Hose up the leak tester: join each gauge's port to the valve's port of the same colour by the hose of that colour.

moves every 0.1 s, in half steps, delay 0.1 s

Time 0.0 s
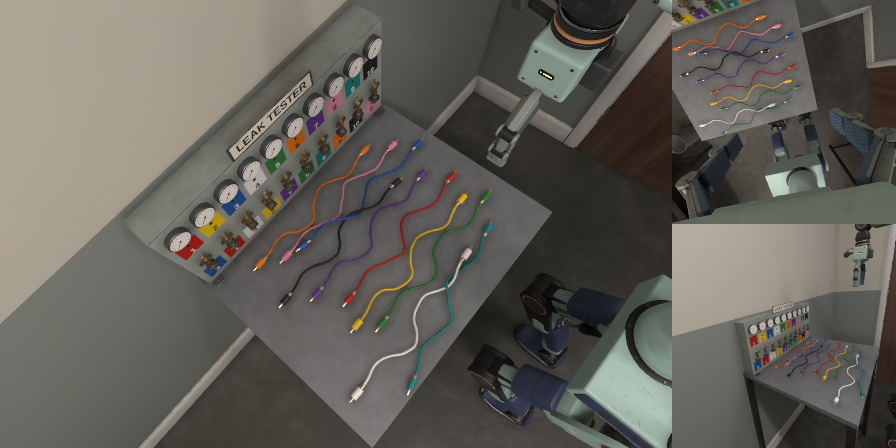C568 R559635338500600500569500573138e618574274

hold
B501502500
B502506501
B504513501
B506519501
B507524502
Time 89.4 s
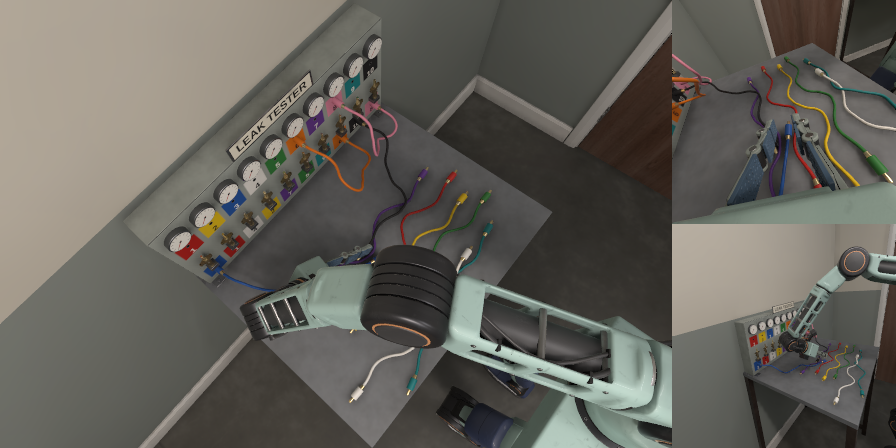C568 R500718315569555548557499418029e510613272

R511542516500524500500
R507538507
R502524502502502500500
R500512500
R500504500
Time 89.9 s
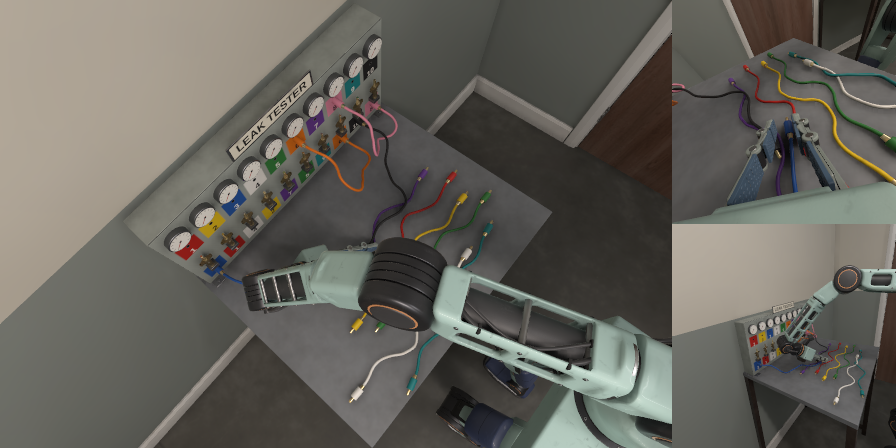C568 R502726318575554537544500410029e509626278

hold
hold
hold
R498502500498500500472
hold
hold
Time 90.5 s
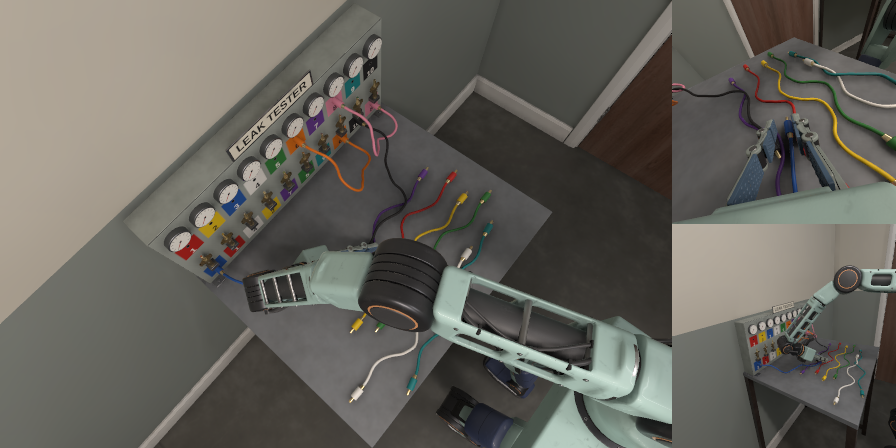C568 R502727318575555537544500410026e509626278

hold
hold
hold
hold
hold
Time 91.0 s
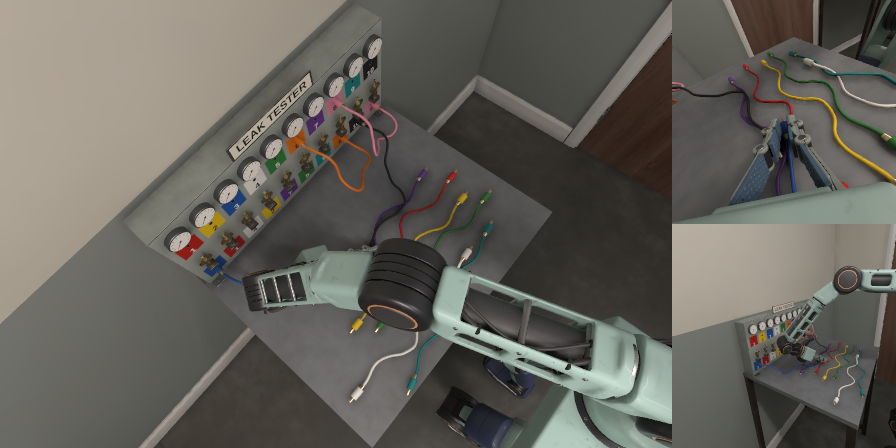C568 R501727318575555537544499410013e509626278

R500494500500494500500
R500486500500486500500
R495472503500474500500
R484462510500462500500
R470464523500466500500
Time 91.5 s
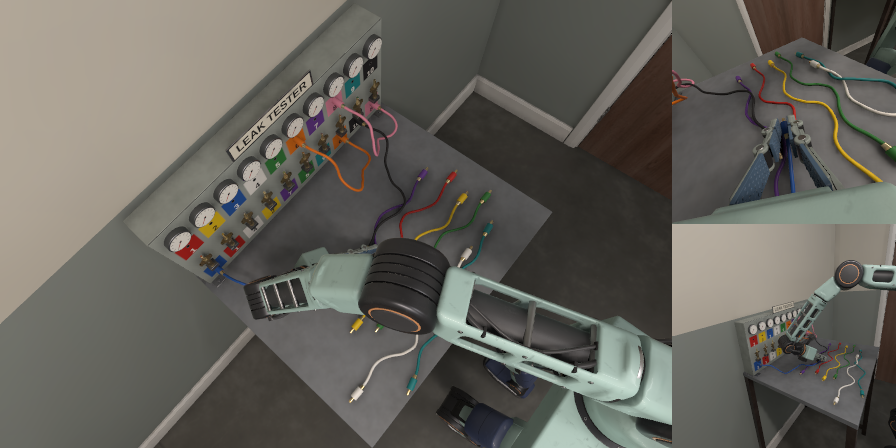C568 R501724319571555545554499416013e510620276

R453480539500480500500
R445506548
R453528541
R469538527
R486534512
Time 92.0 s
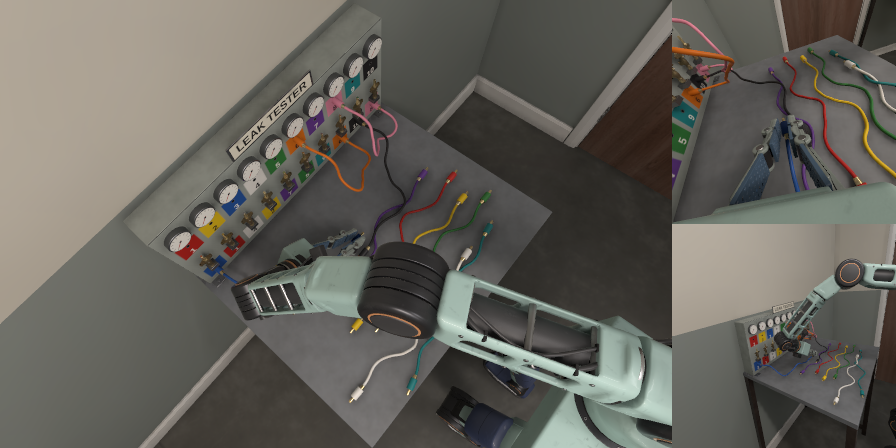C568 R490722328563555555567498425013e509623275

R495524503
hold
hold
R500500500
hold
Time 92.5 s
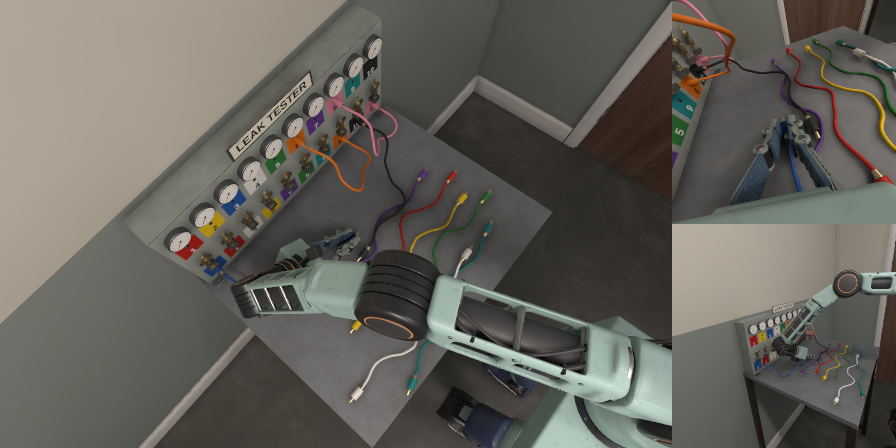C568 R488727329562555556567499426013e508629275

R500502500500500500516
hold
hold
hold
hold
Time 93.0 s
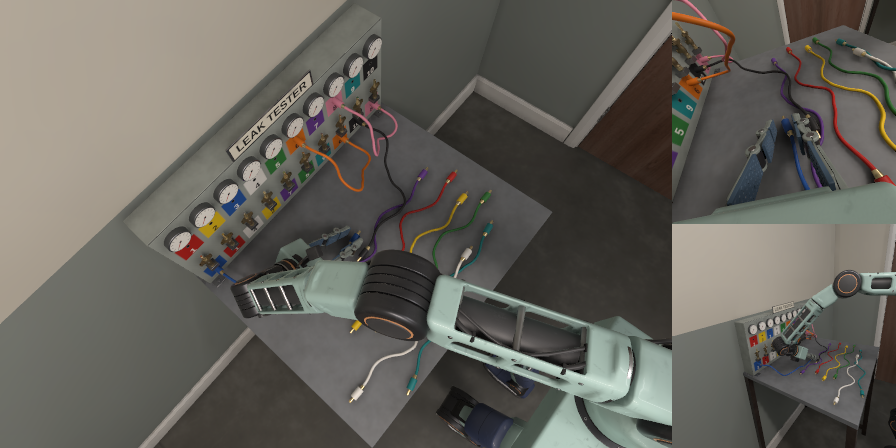C568 R488727329562555556567499426029e508629275

hold
R500492500
R500478498500498500500
R498466489500490500500
R492460476500476500500e503428468
R488466463500464500500
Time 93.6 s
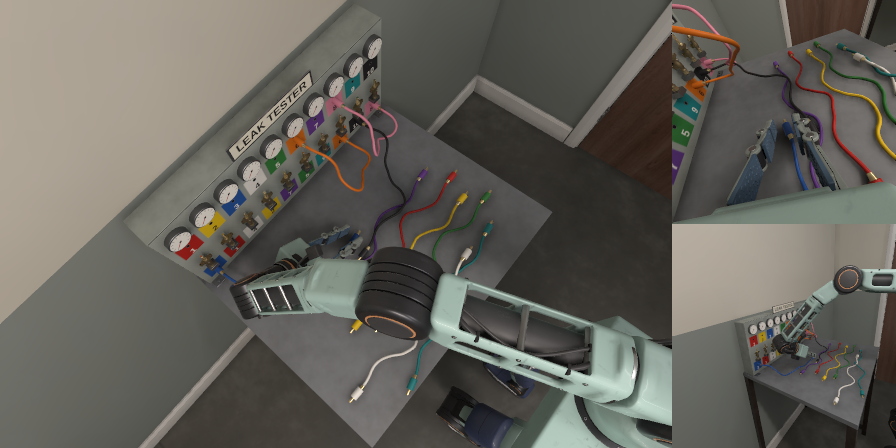C568 R488723329560555558570499428029e508624275

R487476459500458500500
R486486461500458500500
R488492463500462500500
R491496470500470500500
R493498479498478500500
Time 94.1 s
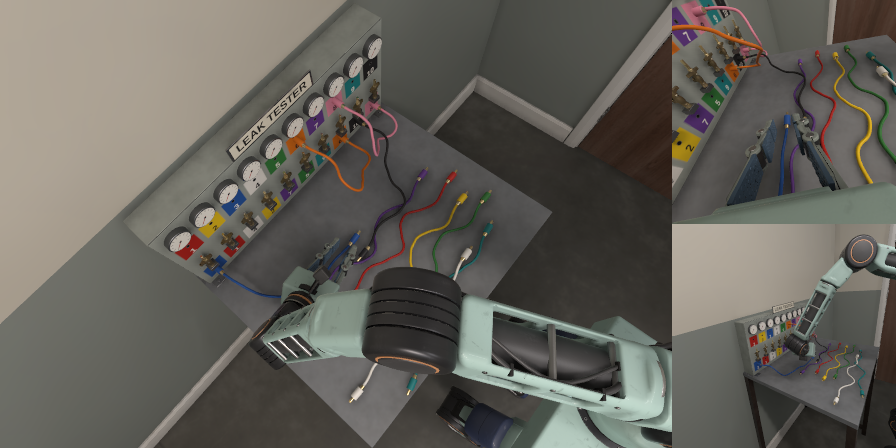C568 R484717319536555576591499458029e510607264

R496498489498488500500
hold
hold
hold
hold
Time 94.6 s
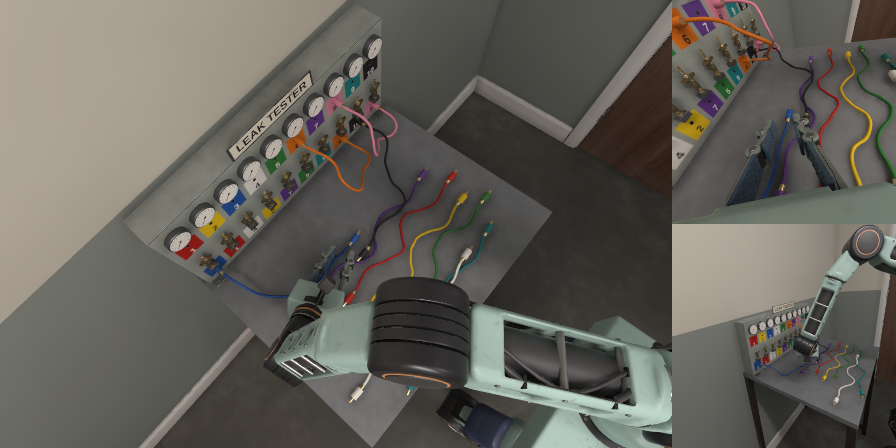C568 R483717316527555579595499468029e511603261

R504502513500510500500
R510506526502520500500
R517514541502530500500
R520524550500536500500
R519536544500530500500
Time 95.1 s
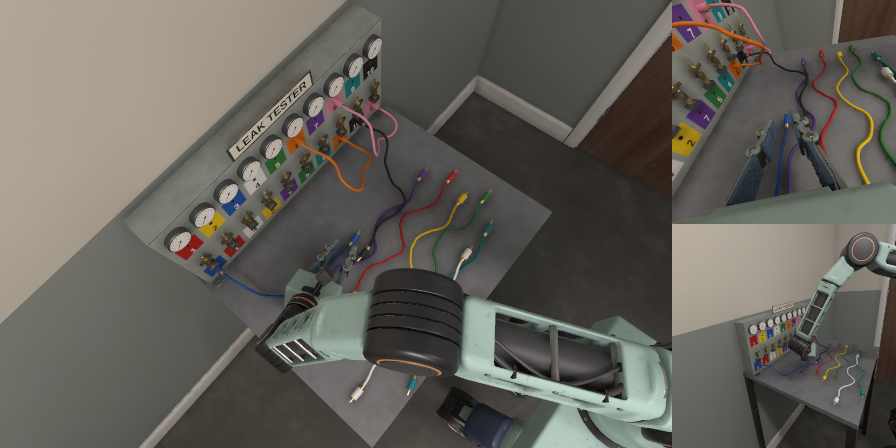C568 R485718321537555575590499456029e510608265

R513546529500518500500
R508540513500508500500
R503528505
hold
R498504500
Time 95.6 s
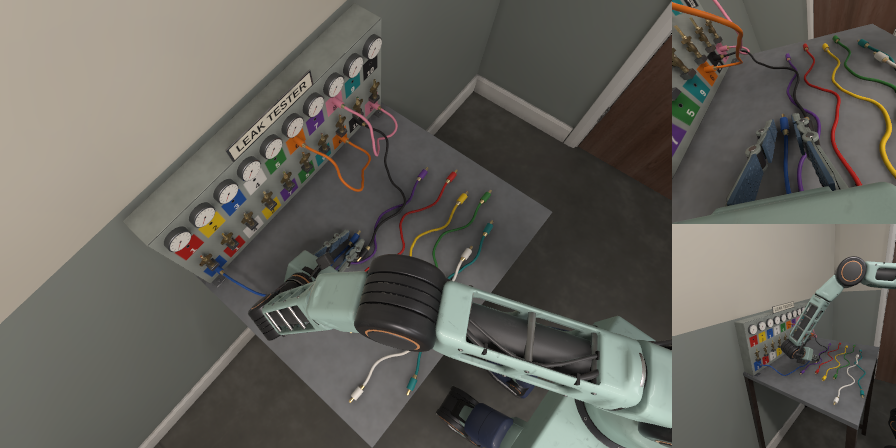C568 R489728328550555567581499441029e508620271

hold
hold
R500500500
hold
R500500500500500500471
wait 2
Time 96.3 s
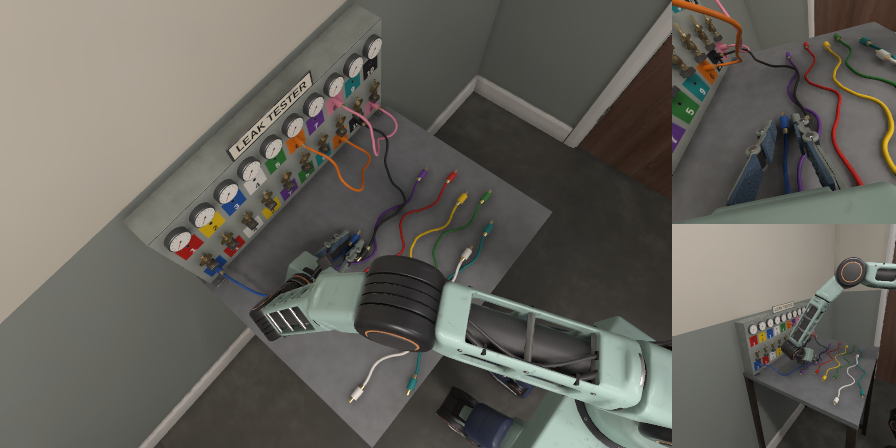C568 R488728328549555568581499442028e508620271

hold
hold
hold
hold
hold
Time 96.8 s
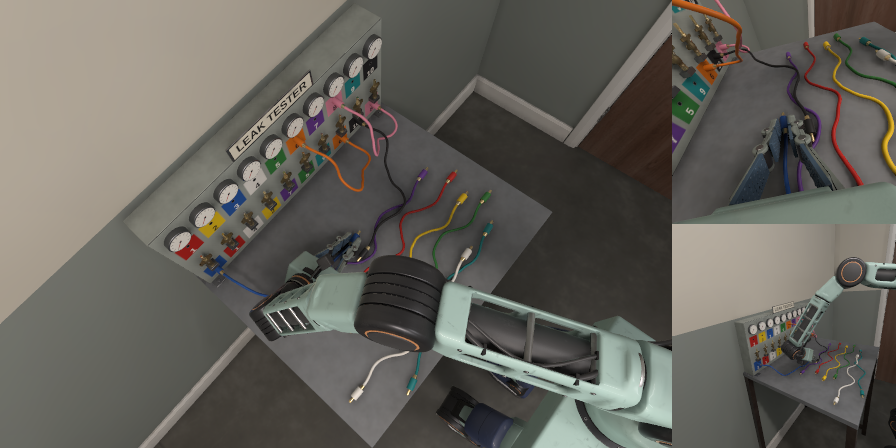C568 R488728328549555568581499442014e508620271

R500486500
R500462500
R490438498500488500500
R477424494500468500500
R465422490502452500500
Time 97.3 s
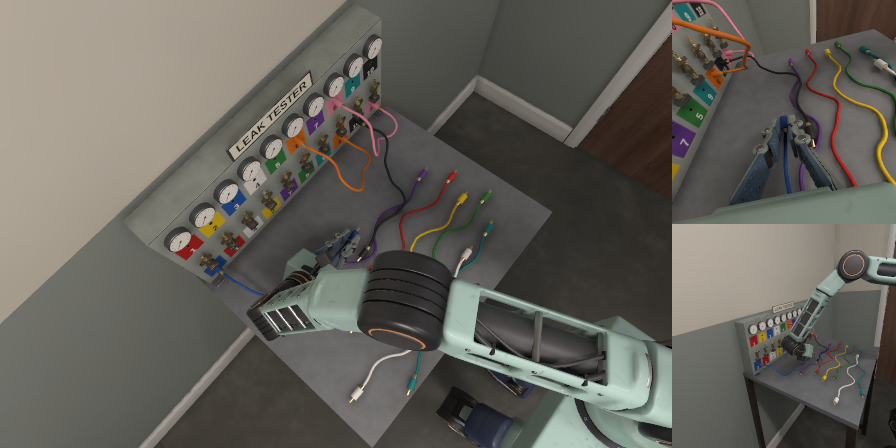C568 R488721328546555569583499445013e509613271

R459428489502446498500
R459436491502446498500
R455436490500444500500
R456434486500444500500
R456436484500444500500
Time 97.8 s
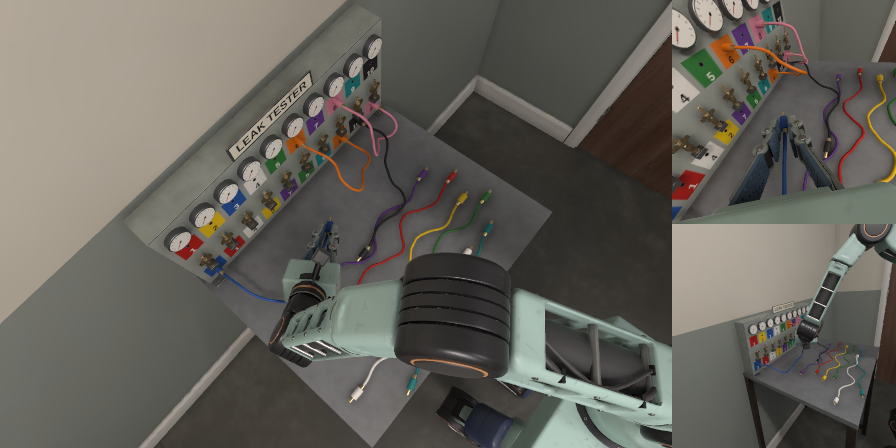C568 R477702325508554584600499491013e519590263

R454436484502442500500
R454434482502442500500
R457436481500444500500
R457436481500444500500
R452442486500444500500
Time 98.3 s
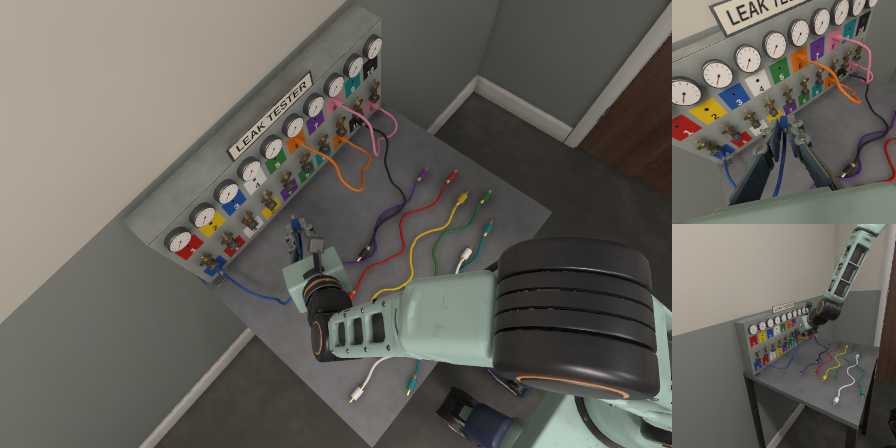C568 R465684320464554576590499543013e534571260

R442452494500446500500
R434484517500460500500
R427524547500480502500
R432542557
R448532546
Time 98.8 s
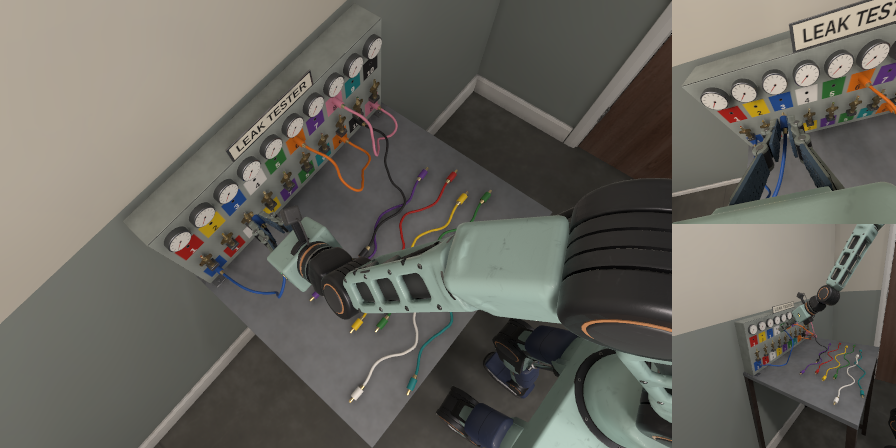C568 R449678323438554557567499574013e541568267

R469512529
hold
hold
hold
hold
